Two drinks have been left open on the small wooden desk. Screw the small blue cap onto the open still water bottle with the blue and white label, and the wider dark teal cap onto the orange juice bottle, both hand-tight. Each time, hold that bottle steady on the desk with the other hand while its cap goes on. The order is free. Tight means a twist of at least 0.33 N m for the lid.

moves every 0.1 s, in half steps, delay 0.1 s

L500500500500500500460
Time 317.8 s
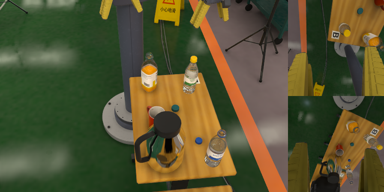C547 R475628477500600500593500537110e392577457 L564647491500600500407500463110e630594547

R502506498502502498500 L497504496500500500460
R502514498504504497500 L494508489500500498460
R503526493509506494500 L490518480502502498460
R506540491514508489500 L484530471502504498460
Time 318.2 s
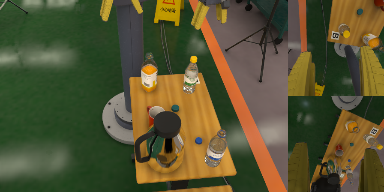C547 R476631477502600503594497535110e391581456 L563649489501600500407501463085e628595544

R509556486519514486500 L478544462502506498468
R509568486525518482500 L472556453499506496500
R511580485530520479500 L468568447499508496500
R512586487534524477500 L464580444500508498500
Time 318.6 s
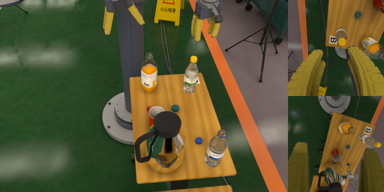C547 R478648473518596523596477518110e383599455 L557663478503600501405504469054e622600534

R514588491536524476500 L463586442500510498500
R513586493536526478500 L464590444500510498500
R513586495539526480500 L462590445498510500500e455562452
R514586497541526481500 L462592447498510500500e454566457
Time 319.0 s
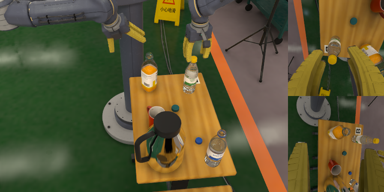C547 R481664472536584540593463495110e375621458 L550680467504600502403504475054e612611522

R515588501541526483500 L465594450498508500500e453564461
R513590501542526485500 L464596454498506500500e454564465
R513588503544524487500 L465598462498504502500e455568473
R513586503547522488500 L466600466498504502500e459570478
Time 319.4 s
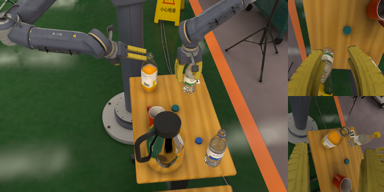C547 R484685472554561558584461463110e370639464 L541703457504600502402504479054e602625514

R514584507547522490500 L468596474496502503500e462570485
R514580509547522492500 L472590481497500505500
R515576511549520492500 L477578487
R517570513550516494500 L481566490
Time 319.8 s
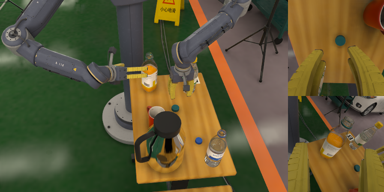C547 R487700474565538566576472441110e372657470 L536719453501600501402502480054e594638511

R515564513548514494500 L486548493498500502500
R515556513544510495500 L491530496
R513548512538508496500 L495514497
R510538510532506497500
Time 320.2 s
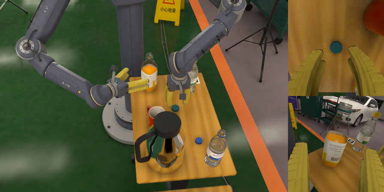C547 R490713476571512569570491429110e379672476 L533727452500600501402500480054e591643511

R506528509522504499500 L502502500
R505518505514502499500
R502510502508500500500 L500500500
hold
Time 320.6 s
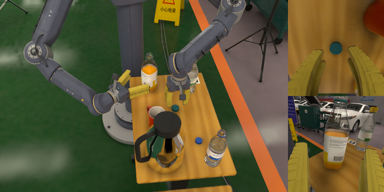C547 R491717478573503569569500427110e382677478 L533727452500600500402500480054e591644511

R500502500500500500500
hold
hold
R503498504
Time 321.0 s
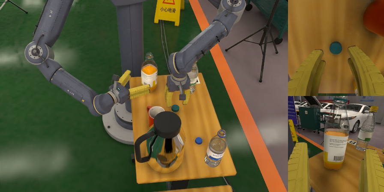C547 R491717478573503569569500427110e382677478 L533727452500600500402500480054e591644511

R508498509
R516500517 L500504500
R526502525e508504500 L500510502
R534500534 L500522502
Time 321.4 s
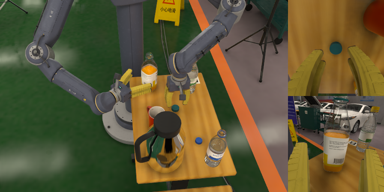C547 R495717482573503569569500427110e383678478 L534728452500600501402500480054e591644511

R541500538 L500532500
R538502537 L500536500
R533502532 L500536500
R523500524 L500530502
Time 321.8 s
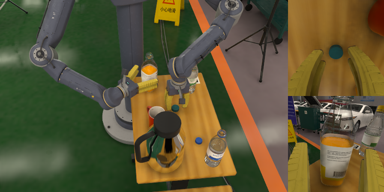C547 R503717489572503569569500427110e387681479 L534736452500600501402500480054e589648512

R517500515 L500520500498500500500
R508500507 L500510500
R503500504
hold
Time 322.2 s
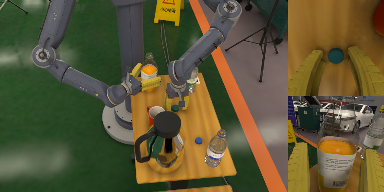C547 R504717491573503569569500427110e388682479 L534738452500600500402500480054e588650512

R500500500500500500460 L500500500500500500471
R500500498500500500460
R500500498500500500460
R500500500
R500500500500500500460
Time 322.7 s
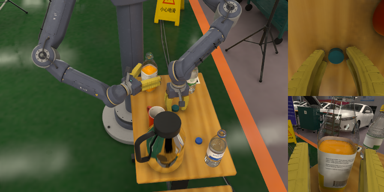C547 R504717491573503569569500427093e388682479 L534738452500600500402500480028e588650512

R500500500500500500462
hold
hold
hold
